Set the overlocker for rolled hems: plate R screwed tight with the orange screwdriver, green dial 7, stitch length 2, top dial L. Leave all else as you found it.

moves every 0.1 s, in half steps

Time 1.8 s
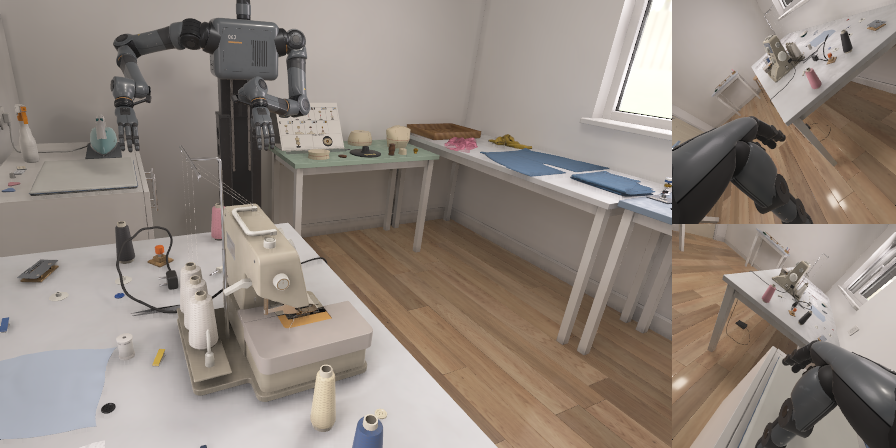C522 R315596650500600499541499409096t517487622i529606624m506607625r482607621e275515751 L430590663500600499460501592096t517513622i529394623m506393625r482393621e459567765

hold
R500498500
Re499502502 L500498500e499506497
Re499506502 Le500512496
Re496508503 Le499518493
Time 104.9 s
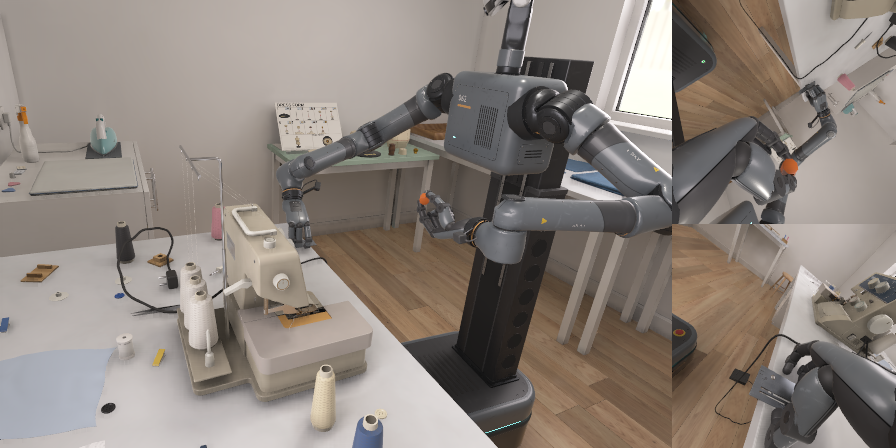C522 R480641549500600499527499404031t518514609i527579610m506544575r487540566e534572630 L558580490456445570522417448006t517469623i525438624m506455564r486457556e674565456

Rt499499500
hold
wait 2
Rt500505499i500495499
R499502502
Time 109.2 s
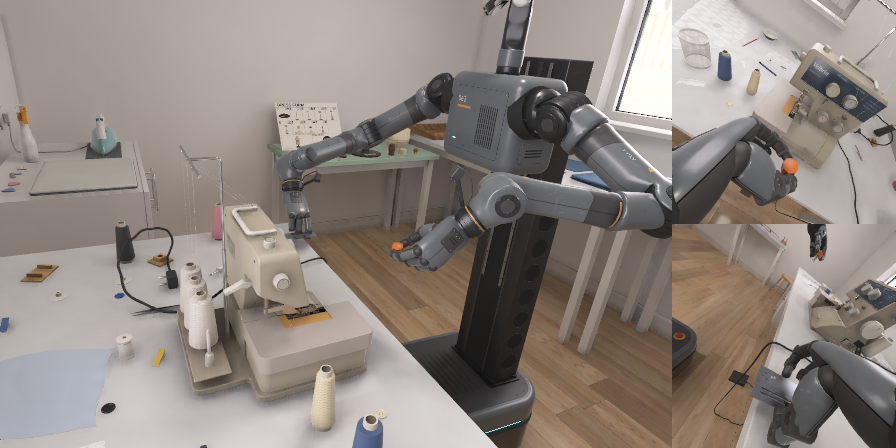C522 R480634549500600499527499404023t517519608i526573609m506544564r487542557e534570633 L538593449445554564547457577006t517469623i525438624m506455564r486457556e667565451

L496480485462494504500e504496500
L495476487467494504500e502494496
L494474488471494504500e499490493
L493470492476494504500e497490492
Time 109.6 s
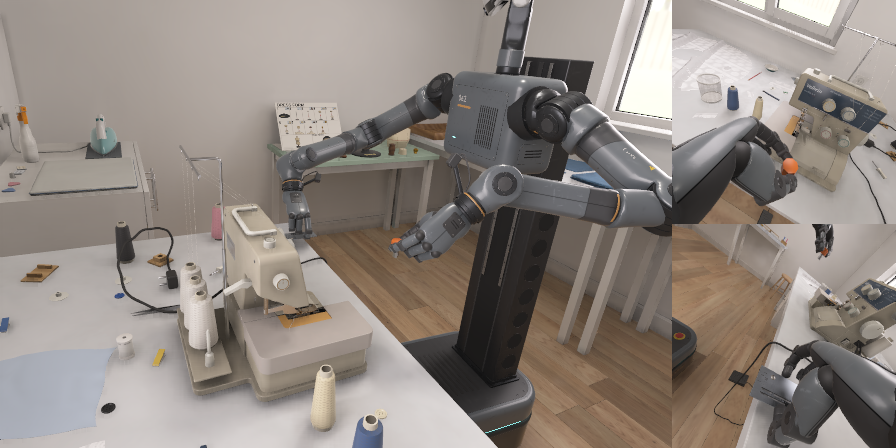C522 R480634549500600499527499404023t517519608i526573609m506544564r487542557e533570633 L537588445441566547544477587006t517469623i525438624m506455564r486457556e667563450

L494470495481494502500e496488489
L495476496486496502500e495488491
L498486499e498492495
L500494500497500501500
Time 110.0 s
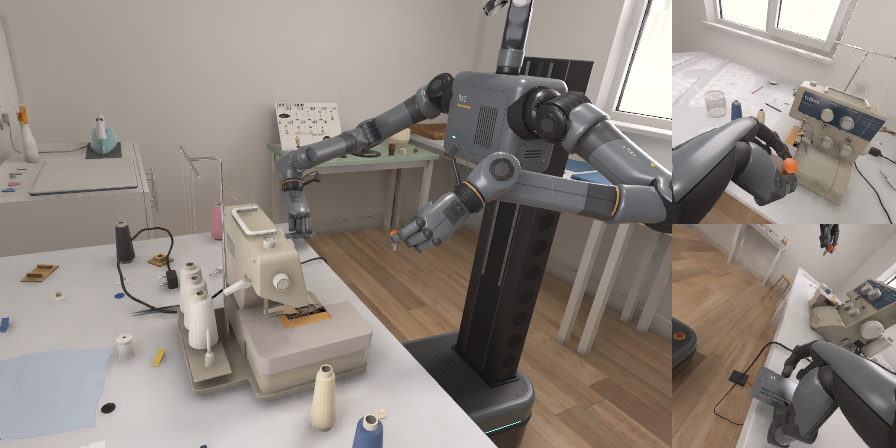C522 R480634549500600499527499404023t517519608i526573609m506544564r487542557e533570633 L536584445439569540542485589006t517469623i525438624m506455564r486457556e667561448

hold
hold
R508468497
R521438488
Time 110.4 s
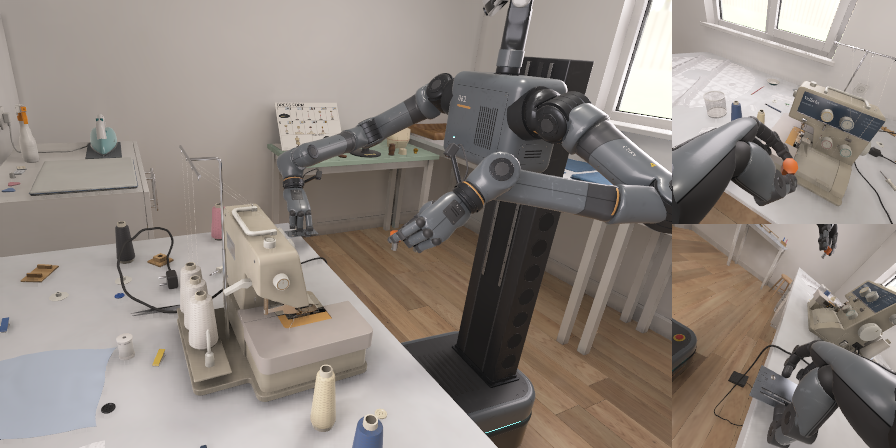C522 R481629549500600499527499404023t517519608i526573609m506544564r487542557e534569634 L536584445439569540542486589006t517469623i525438624m506455564r486457556e667561448

R556428467500498500500
R590434448500496500500e503488521
R605440440
R608440437501496498500
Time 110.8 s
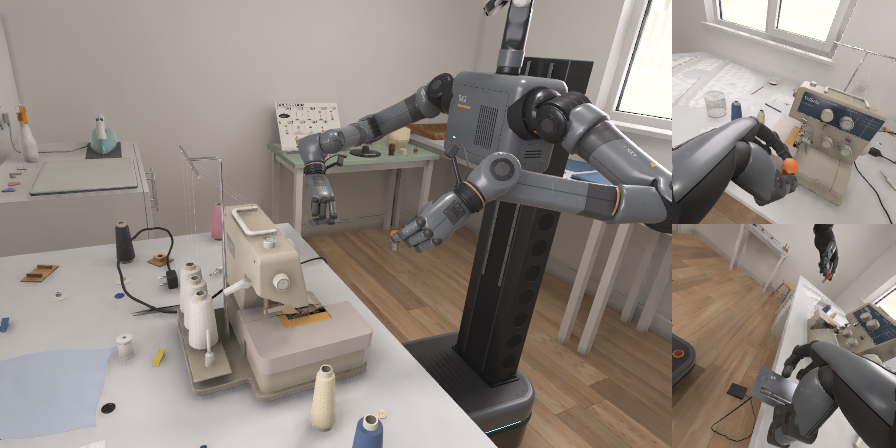C522 R500615538499600499528500404023t517519608i526573609m506544564r487542557e534566638 L536584445439569540542486589006t517469623i525438624m506455564r486457556e667561448

R609444440501496498500
R607442439500496500500 Lt502488497
R608442437498496499500
R608442437
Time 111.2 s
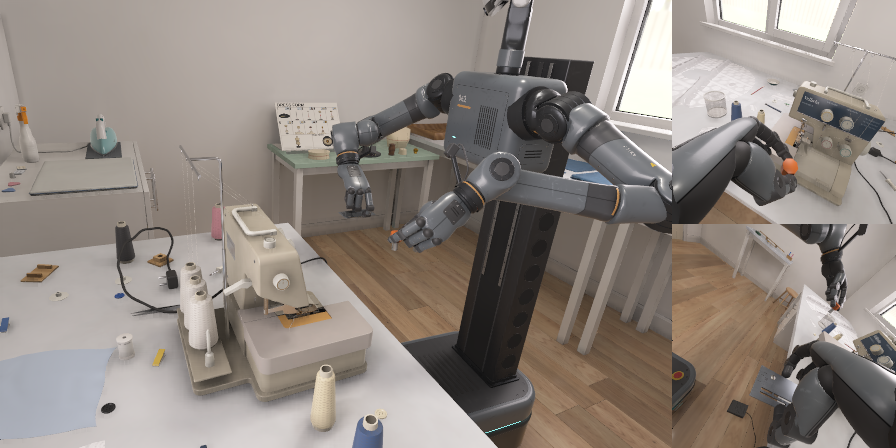C522 R520605527499600500531500405023t517519608i526573609m506544564r487542557e533568635 L536584445439569540542486589006t517469623i525438624m506455564r486457556e667561448

R608442437501496498500
R605442440
R589452450500496500500
R568462460 L500500500
